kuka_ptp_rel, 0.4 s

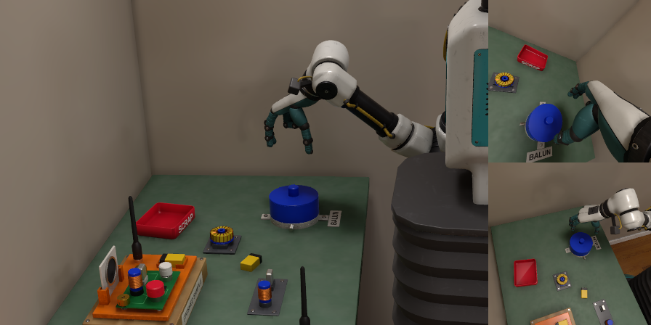R joints 6 26 131 8 -103 34, 408 -341 182, 0 0 -100, 90 -43 0, 87, tips 15 -5 124, 23 95 126, 6 99 125, -10 40 66, -21 39 60. Torso joints 397. Base. Camera 66 1303 827, 24 -89 -38, -97 -24 -6

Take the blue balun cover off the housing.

PTP_REL {A1 -4.86, A2 -2.20, A3 -3.67, A4 -2.81, A5 8.42, A6 -0.31}
GRIP(50.8)
SET_thumb({thumb_x 0.0, thumb_y 14.7, thumb_z 0.5})
SET_index({index_x 0.7, index_y -14.0, index_z 0.0})
SET_middle({middle_x -0.1, middle_y -14.3, middle_z 0.0})
